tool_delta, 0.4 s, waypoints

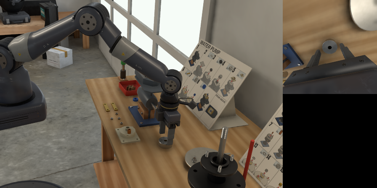R 120 660 1016, -1 100 0, 31 1 -95, 66. Base. Camera 700, 2 43 90, 100 -4 0

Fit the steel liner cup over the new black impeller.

R501500521500500500500 B500500500
